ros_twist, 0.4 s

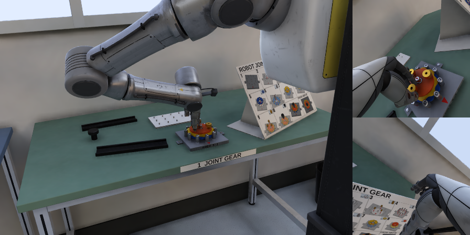R 559 -358 354, 0 0 -100, 100 0 0, 104, tips 9 -10 133, 25 112 135, 7 113 135, -11 113 131. L 487 150 71, 1 -2 -100, -91 41 -2, 15, tips 16 -34 134, 26 -64 135, 7 -66 135, -12 -46 60. Base. Camera -458 552 514, 88 -30 -37, -35 -94 -5

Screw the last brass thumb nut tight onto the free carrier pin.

right_twist: {linear: {x: 0.001, y: 0.000, z: -0.001}, angular: {x: 0.00, y: 0.00, z: 0.00}}
right_gripper: {position: 0.104}
right_thumb: {thumb_x: 0.000, thumb_y: 0.000, thumb_z: 0.000}
right_index: {index_x: 0.000, index_y: 0.000, index_z: 0.000}
right_middle: {middle_x: 0.000, middle_y: 0.000, middle_z: 0.000}
right_ring: {ring_x: 0.000, ring_y: 0.000, ring_z: 0.000}
left_twist: {linear: {x: -0.001, y: 0.002, z: -0.001}, angular: {x: 0.01, y: 0.00, z: -1.84}}
left_gripper: {position: 0.000}
left_thumb: {thumb_x: 0.000, thumb_y: -0.003, thumb_z: -0.001}
left_index: {index_x: 0.000, index_y: 0.000, index_z: 0.000}
left_middle: {middle_x: 0.000, middle_y: 0.000, middle_z: 0.000}
left_ring: {ring_x: 0.000, ring_y: 0.000, ring_z: 0.000}
cmd_vel: {linear: {x: 0.000, y: 0.000}, angular: {z: 0.000}}
